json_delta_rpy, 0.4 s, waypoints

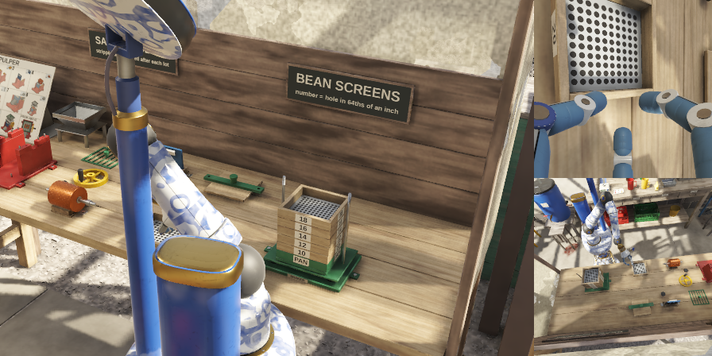R 463 296 892, 61 29 -74, 71 -62 34, 34, tips 0 -25 147, 21 13 146, -22 12 147. Base. Camera -954 -301 1859, 86 21 -47, 25 -97 3

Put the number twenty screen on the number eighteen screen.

{"arm": {"position": {"x": -25.7, "y": 15.3, "z": -17.5}, "rotation": {"roll": 0.9, "pitch": -0.3, "yaw": 7.2}, "thumb": {"thumb_x": 0.0, "thumb_y": 0.0, "thumb_z": 0.3}, "index": {"index_x": 0.2, "index_y": 0.2, "index_z": 0.1}, "middle": {"middle_x": -0.1, "middle_y": -0.1, "middle_z": 0.0}}, "base": {"forward": 0.0, "left": 0.1, "turn_left": 0.0}}
